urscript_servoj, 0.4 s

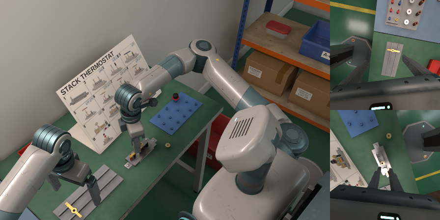R joints 98 15 -86 110 -80 93 -151, 491 21 73, -1 0 -100, -92 40 1, 29. L joints 118 61 -91 129 116 -99 6, 425 298 171, 0 0 -100, 90 43 0, 128. Torso joints 554. Base. Camera -79 407 1026, 49 -46 -74, -69 -72 -1
servoj([1.7106, 0.2583, -1.5003, 1.9139, -1.4043, 1.6249, -2.6412]) # right
rq_move(198) # right
servoj([2.0679, 1.0585, -1.5929, 2.2429, 2.0213, -1.7349, 0.0964]) # left
rq_move(0) # left
set_torso([0.554])
set_base([0.000, 0.000, 0.0000])

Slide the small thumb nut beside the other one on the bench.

servoj([1.7520, 0.2626, -1.5514, 1.9166, -1.3804, 1.5701, -1.7139]) # right
rq_move(188) # right
set_base([0.000, 0.000, 0.0004])
